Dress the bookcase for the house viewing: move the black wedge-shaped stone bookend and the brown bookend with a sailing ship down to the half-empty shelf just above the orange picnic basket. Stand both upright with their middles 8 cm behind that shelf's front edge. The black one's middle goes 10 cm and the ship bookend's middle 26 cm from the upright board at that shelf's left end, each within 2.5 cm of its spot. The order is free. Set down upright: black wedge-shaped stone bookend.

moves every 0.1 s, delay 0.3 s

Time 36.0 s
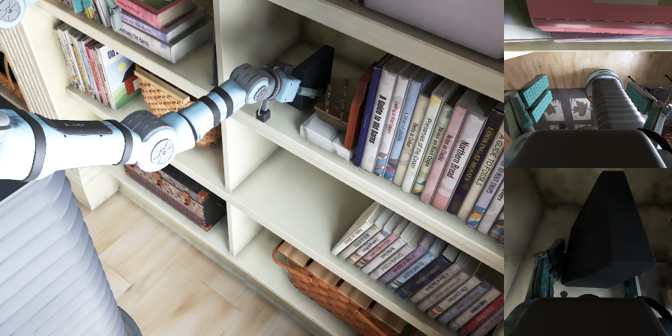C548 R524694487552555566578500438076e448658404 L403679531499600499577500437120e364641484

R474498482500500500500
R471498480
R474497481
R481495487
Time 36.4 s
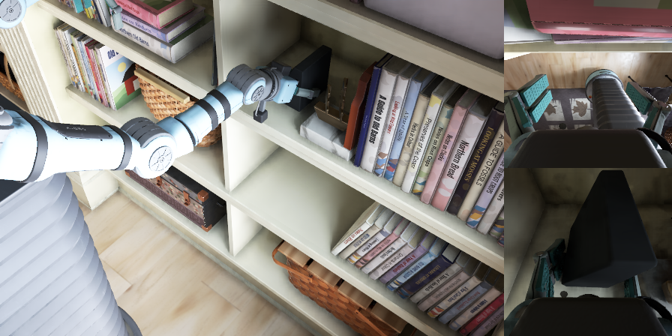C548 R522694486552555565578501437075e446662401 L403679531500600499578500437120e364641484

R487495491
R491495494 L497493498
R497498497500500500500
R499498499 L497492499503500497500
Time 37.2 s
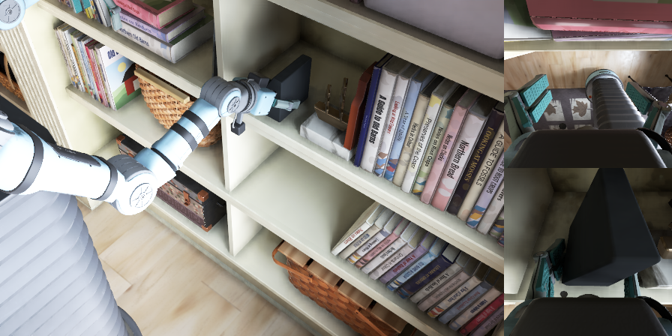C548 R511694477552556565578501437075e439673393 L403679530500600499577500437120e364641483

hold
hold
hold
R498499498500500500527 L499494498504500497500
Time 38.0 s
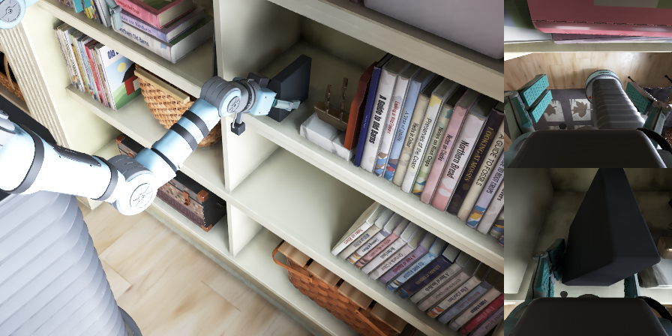C548 R511694477552556565578501437075e439674392 L403679531500600500577500437120e364642483

R499501499508500493500 L501497501511500490500
R499501500511500490500 L500495499513500489500
R500501500513501489500 L498493498514500488500
R499501500513501489500 L496493495514500489500
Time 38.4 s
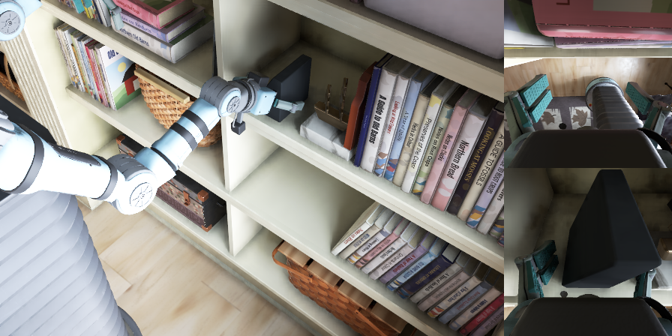C548 R511694478553553566578501437102e438674392 L404679532507599509577500437120e363648481

R498500499511500491500 L494492493513500490500
R498500498506500494500 L492491491512500490500
L491490490511500491500
L491491490509500492500
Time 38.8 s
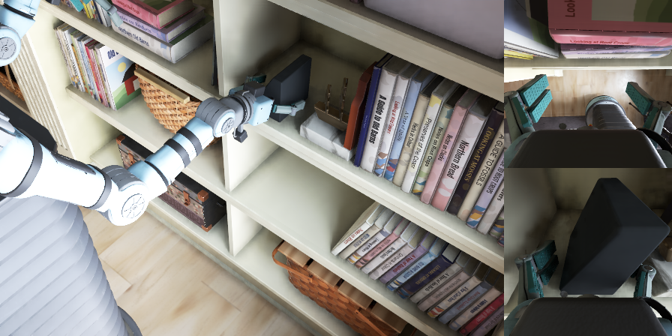C548 R512694479559534573577500437102e435677389 L404677532523593528577500437120e358660476

L492492490507500493500
L494494492505500496500
L495496494503500498500
L497499496501500499500
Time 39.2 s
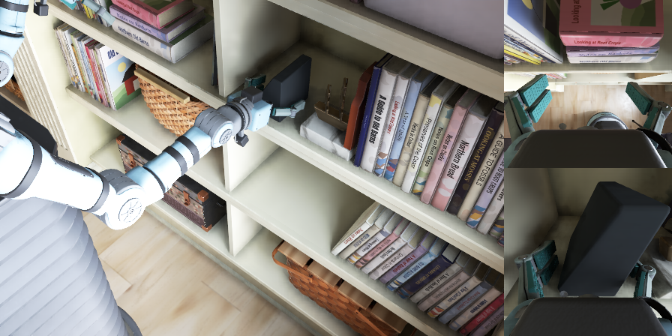C548 R512695479561527575578500437102e434678388 L401672528535583543577500437120e353669469

hold
hold
hold
hold
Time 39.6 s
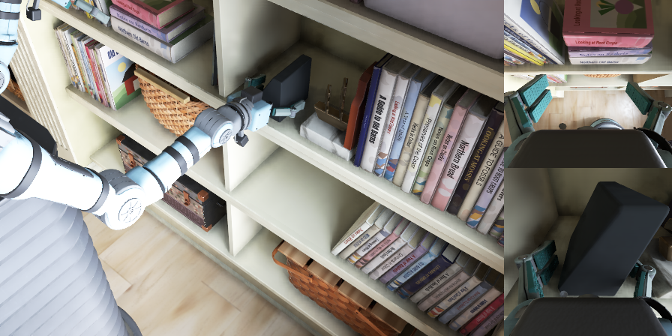C548 R512695479561527575577500437102e434678388 L399670526539579547577500437120e351672467

hold
hold
R497499497 L498500498
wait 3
R498499498500500500460
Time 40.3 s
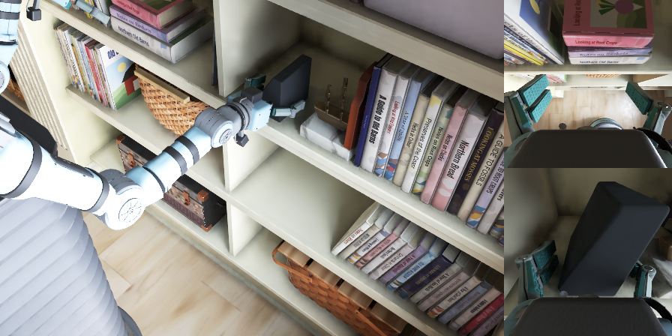C548 R512695479561527575577500437102e433678388 L399670526539579547577500437120e351672467

R498499498500500500460
R498499498500500500460
R497499498501500500460
R497499498501500500490
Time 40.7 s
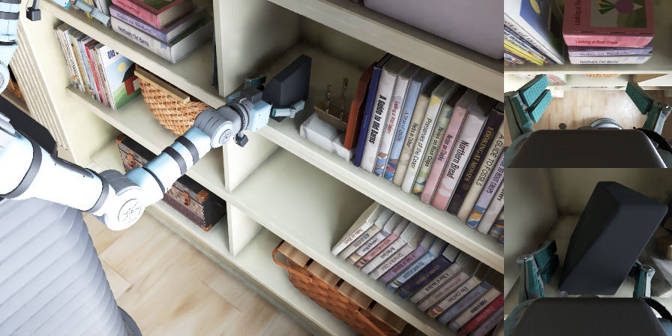C548 R512695479561527575577500437095e433678388 L399670526539579547577500437120e351672467

R497499498500500500490
R497496498500500500490 L498500498
R497491498
R494485494
R487479487
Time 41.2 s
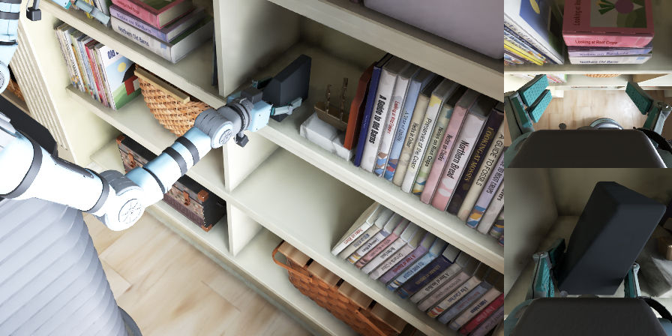C548 R512695479561527575577500437075e433679388 L399670526539579547577500437120e351672467

R478478477
R468483468
R463489462
R462492461502500498500
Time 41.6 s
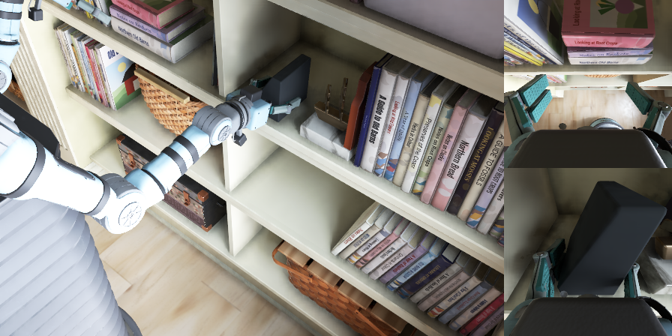C548 R510693477560530574577500437075e432680386 L400671526538580547577500437120e351672467

R465494464
R468495466
R474495473
R482495482
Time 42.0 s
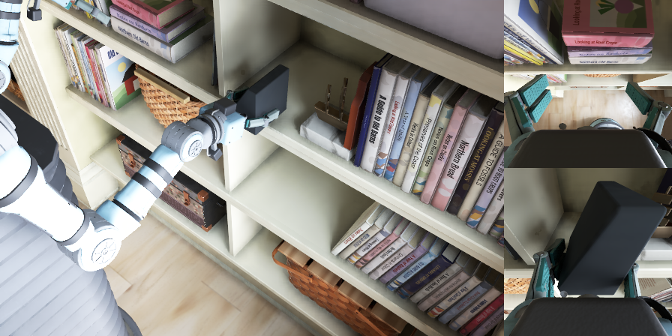C548 R497690462561529574577500436075e422687371 L399670526539579547577500437120e351672467

R489494490
R494491495
R496490497 L497500498
hold
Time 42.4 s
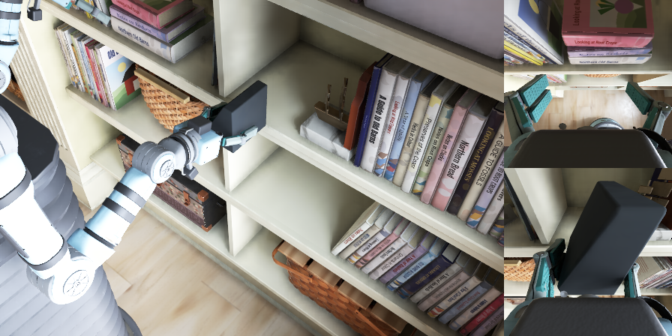C548 R486690451561529574577501436075e413689358 L400670526538579547577500437120e351672467

hold
hold
R497495497501500498500
R496495496
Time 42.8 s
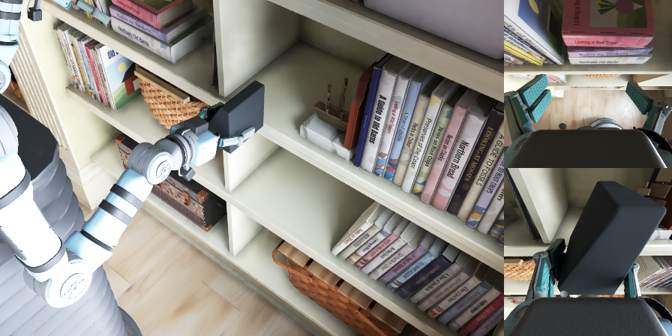C548 R485689450561528574577501437075e413689357 L400671526538579547577500437120e351672467

R495495496
hold
R496495497
hold
hold
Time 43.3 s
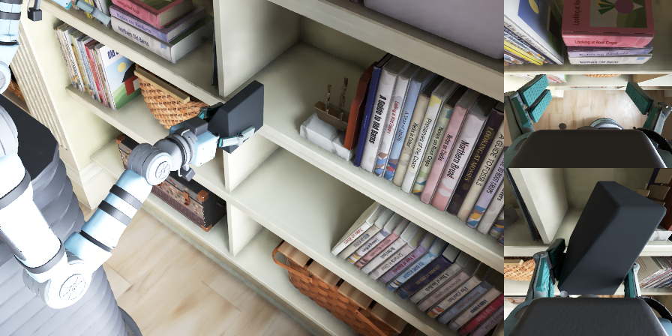C548 R485689450561528574577500437075e413689357 L400671526538579547577500437120e351672467

hold
R497499497e507503514 L497502497e504498505
R497503497501500498500e507507514 L497507497e504502505
R497509497e507513513 L496512498e504507505
R497512497e508516514 L496515498e504510506
R497516497e508520514 L497519498e504514506
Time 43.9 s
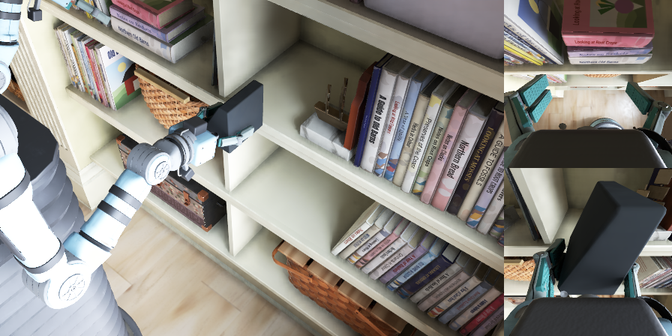C548 R485689450561528574577500437075e413689357 L400671526538579547577500437120e351673467

R497519498e507522514 L497522498e504517504
R497522498e506522513 L497525498e503519503
R496523497e506522513 L496526497e502519503
R496520497e506522512 L496524497e503518504
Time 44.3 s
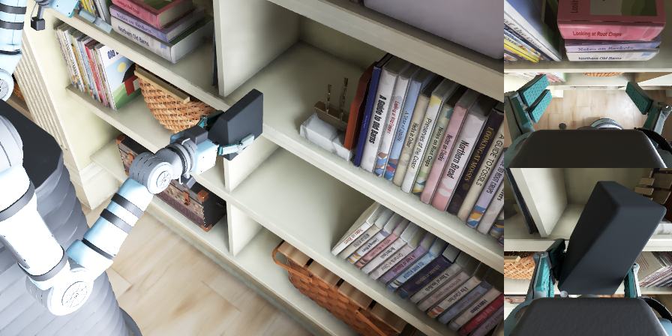C548 R485696450561527574577500437075e413696357 L400678526538579547577500437120e351679467

R497518497e507522513 L496522497e504517505
R497517497e508521513 L497520498e504516505
R497516497e508521512 L497519498e505515506
R497517497e507522512 L497520498e504516505
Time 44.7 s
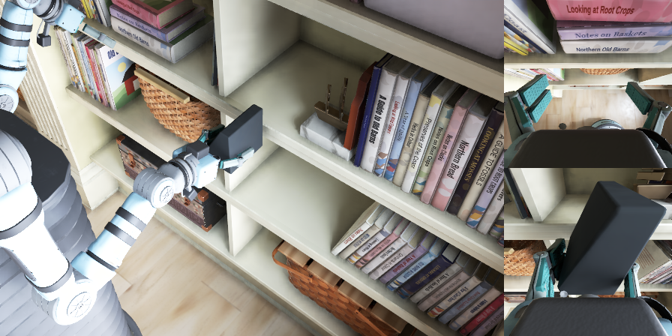C548 R485706450561527574577500437075e412705357 L400688526538579547577500437120e350689466

R497517497e507522512 L497521498e504517505
R497517497e507522512 L497520498e504516505
R497518498e507522512 L497521498e504517505
R497517498e507521513 L497520497e504517505
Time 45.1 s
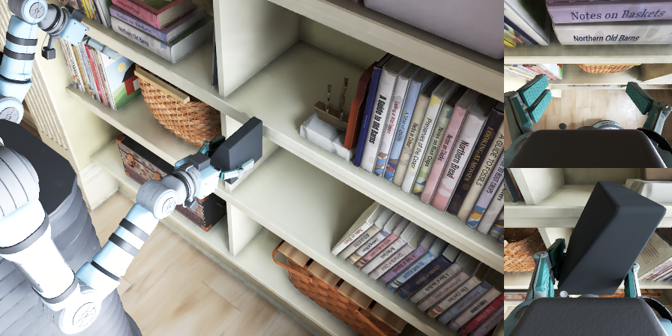C548 R485715450561527575577500437075e412714357 L400697526538579547577500437120e350698466

R497519498e506522512 L497522497e503518504
R497517497e507522511 L497520498e504517505
R497519497e507522511 L497522498e503518505
R497520497e506523511 L497523498e503519504
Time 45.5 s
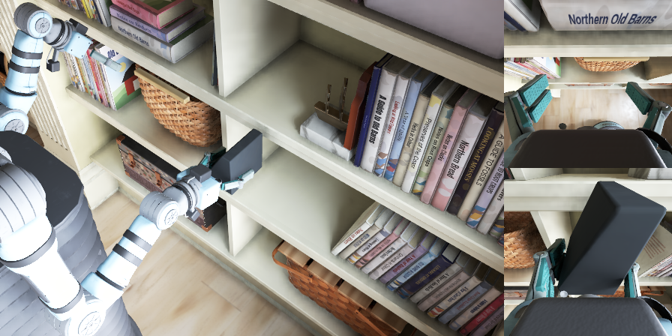C548 R485724450561527574577500437075e412723357 L400706526538579547577500437120e351707466

R497519498e506522512 L497522498e503518504
R497518498e507522511 L497521498e503518504
R497518498e507522511 L497522498e503518504
R498519497e507522511 L497522498e503519504
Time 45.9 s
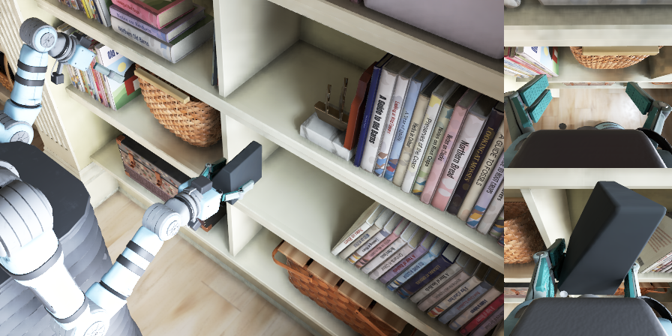C548 R485733450561527575577500437075e412732357 L400715526538579547577500437120e351716466

R498518497e506522511 L497522498e503518504
R497518497e506522511 L497521498e503518504
R497517498e506522511 L497521498e503518504
R497518498e506522511 L497521498e503518504
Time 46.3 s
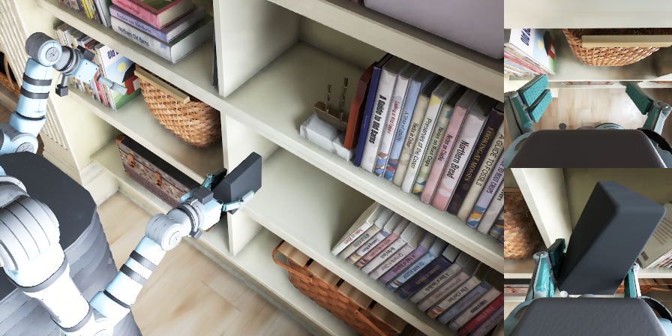C548 R485743450561527575577500437075e412742357 L399725526538579547577500437120e351725466

R498518498e506522510 L497521498e503518504
R497519497e506522510 L498521498e503518504
R497519497e506522510 L498522498e503518504
R497518498e506522510 L498522498e503519503
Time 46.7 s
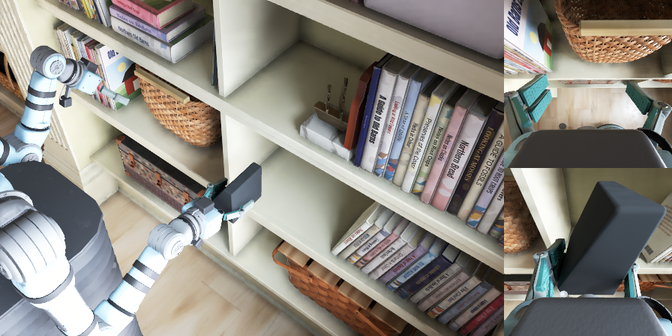C548 R485752450561527575577500437075e413751357 L399734526538579547577500437120e351734466

R498517498e506522511 L497521498e503518504
R498514498e507522511 L497518498e504517505
R498511498e507521510 L497514498e505514507
R498506498e506515510 L498509498e504509506
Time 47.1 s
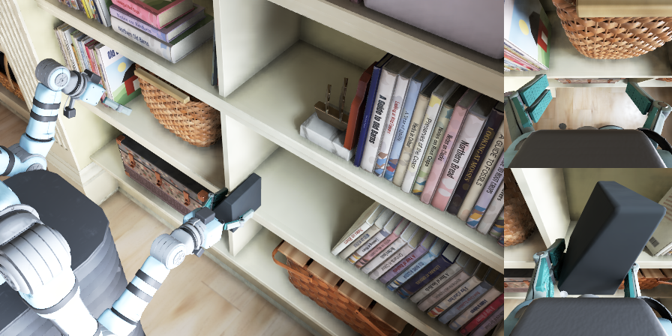C548 R485761450561527575577500437075e413760357 L399743526538579547577500437120e351743466

R498503498e505507510 L498505499
hold
L497501498
hold
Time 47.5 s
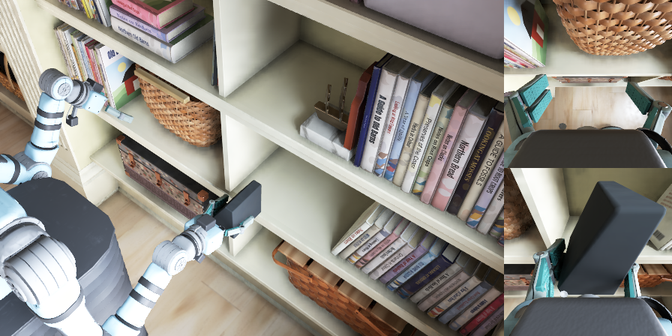C548 R485767450561527574577500437075e413768358 L399749526538579547577500437120e352751467

hold
hold
R501499503
R506503509
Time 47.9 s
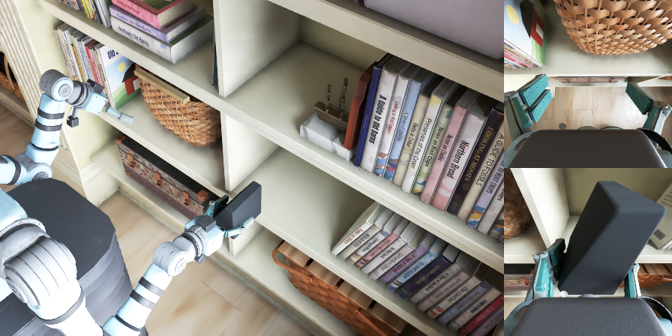C548 R485768450561527575577500437075e413769358 L399750526538579547577500437120e351751467

R514508520
R520512528
R525514536
R526512537
R526508538
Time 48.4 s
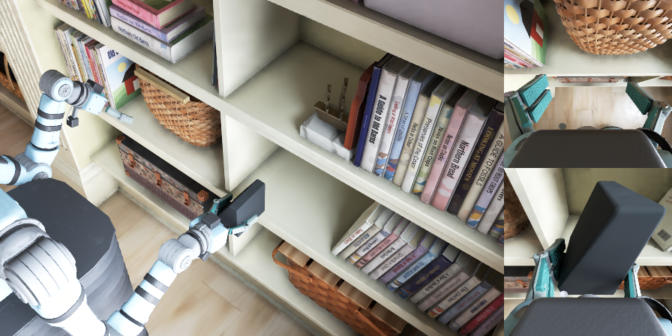C548 R488771455561527575577500437075e415768363 L399750526538579547577500437120e351751467

R523505535
R516503524
R509502515
R503502507
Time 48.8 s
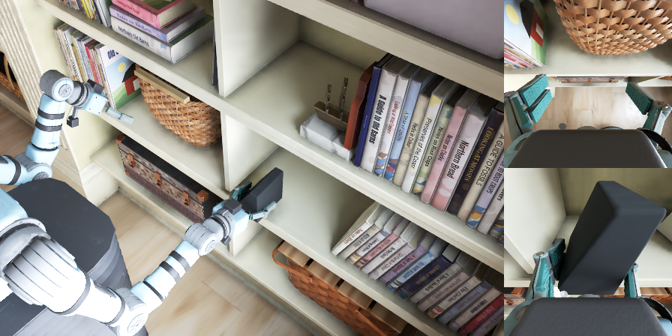C548 R501778472561527575577500437075e425764381 L399750526538579547577500437120e351751467

R500502503
hold
R497497498
hold
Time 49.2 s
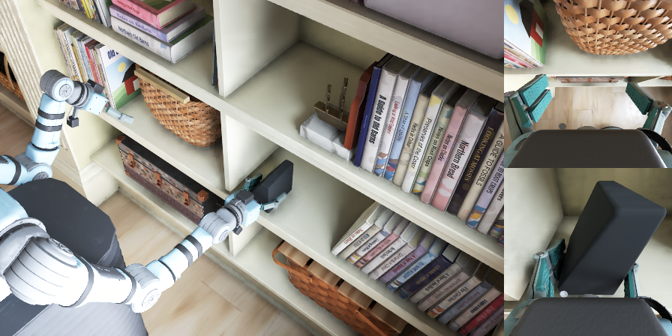C548 R507782481561527574577500437075e431758390 L399750526538579547577500437120e351751467

hold
R497500497500500500525
R496500496
R495502495
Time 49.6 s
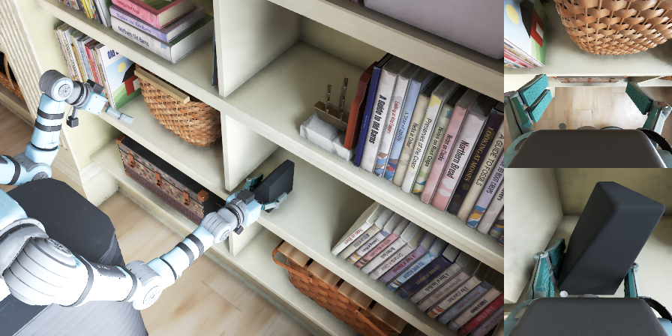C548 R508783481561527575577500437075e431758391 L399750526539579547577500437120e351751467

R495500495
R493499493499500501500
R489497488498500501500
R481494479497500502500
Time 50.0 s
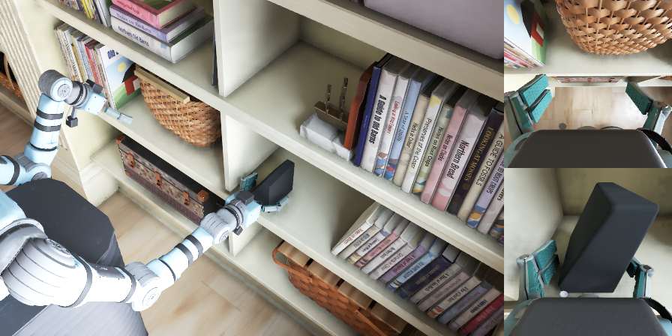C548 R507783481561527575577500437100e431758391 L399750526539579547577500437120e351751467

R475491470496500504500
R473485463495500505500
R477478462495501504500
R489467467496502503500
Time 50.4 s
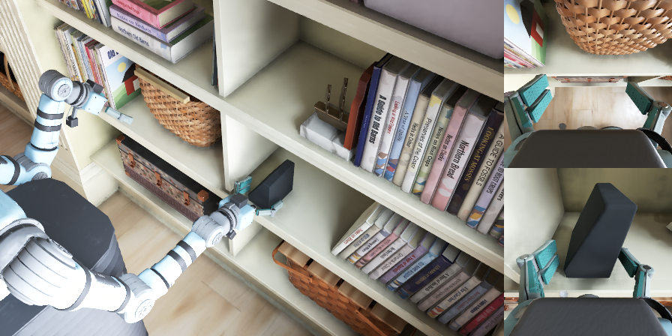C548 R502781474560531573577500437100e427762385 L399750526539579547577500437120e351751467

R501458473497503503500
R510453477498503502500
R514451478498504501500
R516450480498504501500
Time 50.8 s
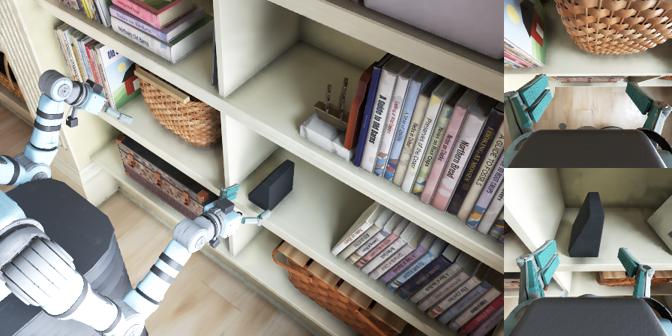C548 R494769460560539570576500435100e422766373 L399750526539579547577500437120e351751467

R516449480498504502500
R516449481499504502500
R517447481499504501500
R517448483498504501500
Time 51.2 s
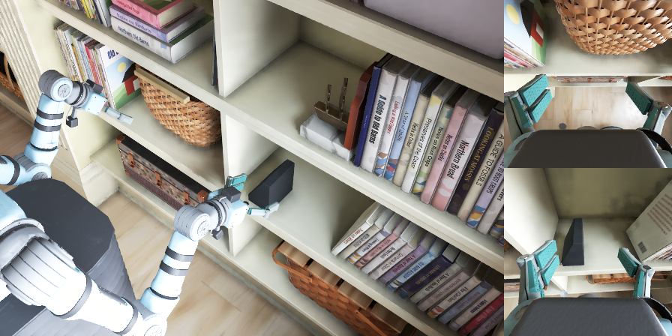C548 R500749452562543566573500432100e435762370 L399750526539579547577500437120e351751467

R517447485498503501496
R518447487499502501500
R518446487500502501491
R518445488
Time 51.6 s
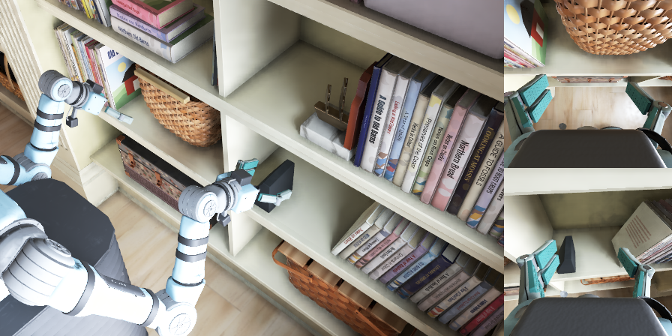C548 R506728445564545562570500429100e452750370 L399750526539579547577500437120e351751467

R517447491500501499495
R517448492
R517448493501500499496
R516451495
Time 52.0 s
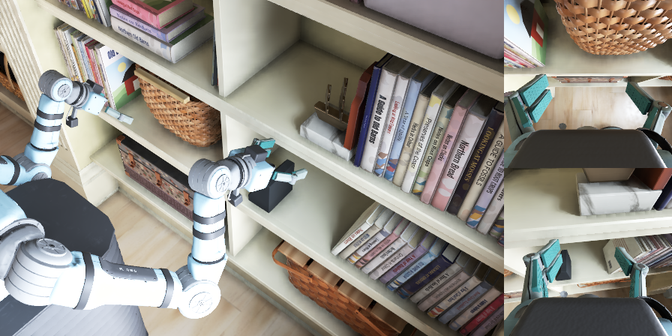C548 R514706441564547561569500428089e465734375 L399750526539579547577500437120e351751467

R515455496
R510468497
R506479497 L499500499
R502491498
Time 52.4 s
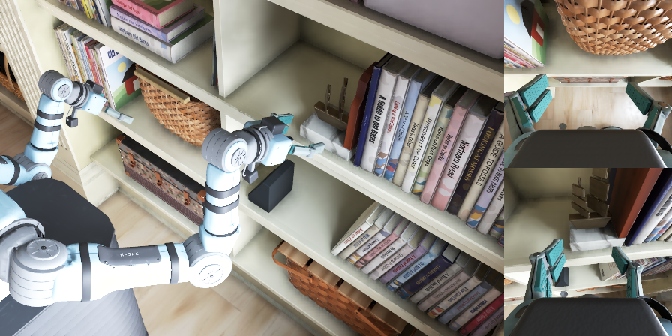C548 R521686439563547561569501428082e471716382 L399750526539579547577500437120e351751467

hold
R499500499
hold
R499500499
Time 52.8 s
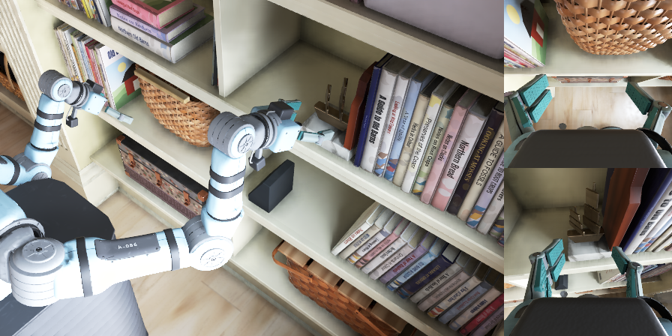C548 R524678439564547561569500428082e472707386 L399750526539579547577500437120e351751467

R503501503500501500500
R508501508
R514501516500501500500
R518501522
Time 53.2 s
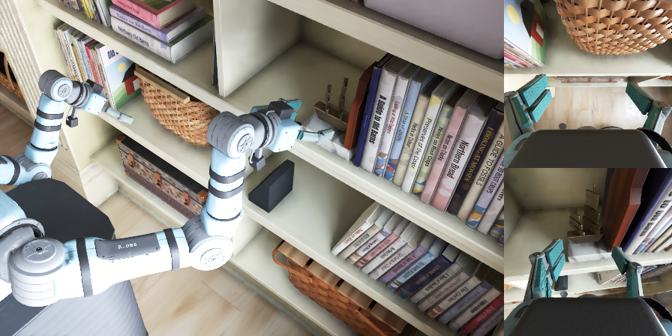C548 R524678439564546561569500427082e472708386 L399750526539579547577500437120e351751467

R519500524
R516500522
R506500517
R496500512
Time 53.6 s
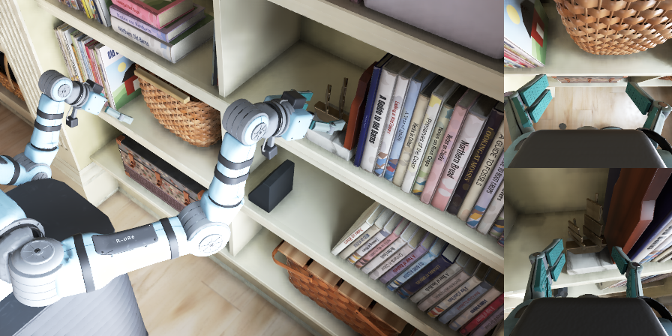C548 R531678447564547560568500427082e470705392 L399750526539579547577500437120e351751467

R489500510
R486500508501500499497
R485500504
R484500496
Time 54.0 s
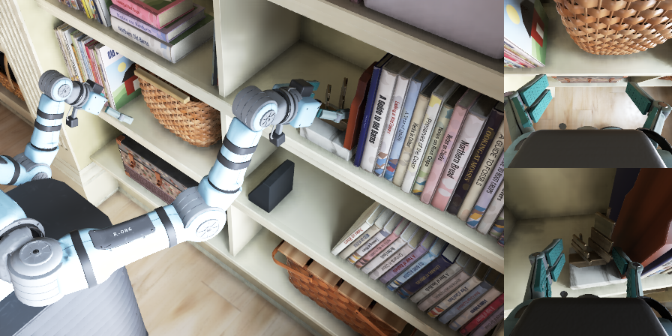C548 R534678454565547560568500426082e468701397 L399750526539579547577500437120e351751467

R482498482
R479497469500500501489
R484496464500500501500
R495497465500499501468
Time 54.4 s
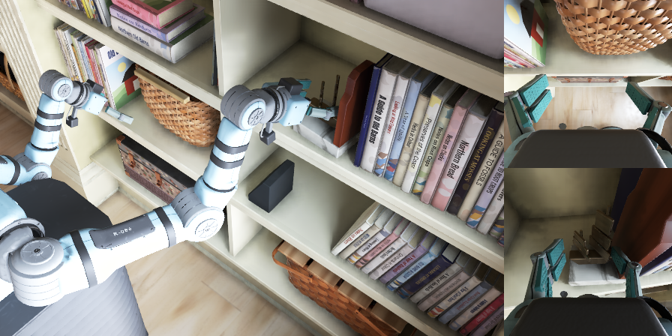C548 R529678454565546560568499427079e466703399 L399750526538579547577500437120e351751467

R510497466500497501500
R520497466500497502469
R519497471500497501500
R512497480
